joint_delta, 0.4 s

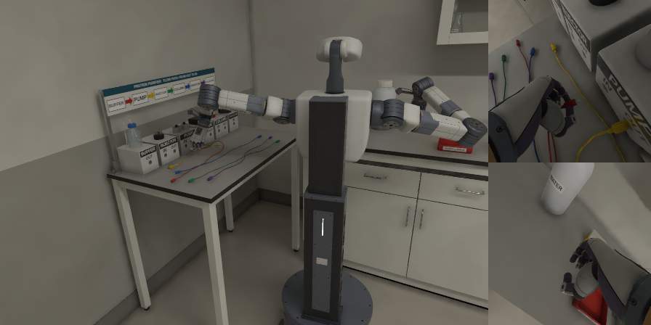R joints 44 64 -23 118 -120 89 -145, 521 -344 1063, 0 0 -100, 100 0 0, 13, tips 17 27 106, 17 67 108, 6 43 74, -10 40 66, -22 39 60. L joints 58 122 -85 96 -96 77 -25, 148 746 960, 33 18 -93, 94 -15 31, 0, tips 17 -36 105, 19 -58 107, 7 -45 62, -10 -43 56, -22 -42 51. Torso joints 704. Base. Camera -1359 -176 1546, 86 37 -37, 37 -93 -6

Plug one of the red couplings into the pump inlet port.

R499501501500500499500501t500500500i500500500m500500500r500500500l500500500 L492442513370528512446499t505474482i506526480m500500500r500500500l500500500
